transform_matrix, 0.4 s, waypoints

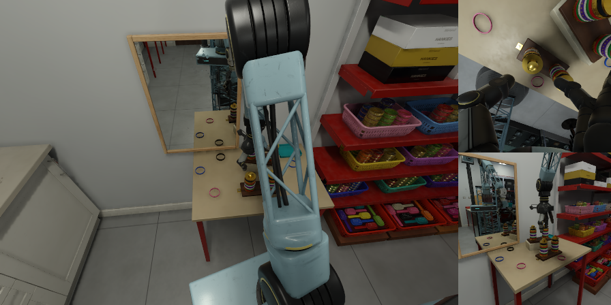R 593 -153 231, 1 -5 -100, 28 -96 5, 69, tips 0 -47 175, 30 123 159, 0 45 178, -30 124 157. Base. Camera 16 176 956, 66 -24 -71, -34 -94 0
matrix: 0.961 0.276 0.014 0.593 0.276 -0.960 -0.048 -0.153 0.000 0.050 -0.999 0.231; gripper: 0.069; thumb: 0.000 -0.047 0.175; index: 0.030 0.123 0.159; middle: 0.000 0.045 0.178; ring: -0.030 0.124 0.157
base: 0.000 0.000 0.000

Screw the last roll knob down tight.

matrix: 0.961 0.277 0.007 0.594 0.278 -0.960 -0.048 -0.153 -0.007 0.048 -0.999 0.271; gripper: 0.071; thumb: 0.000 -0.048 0.175; index: 0.030 0.125 0.157; middle: 0.000 0.046 0.178; ring: -0.030 0.125 0.158
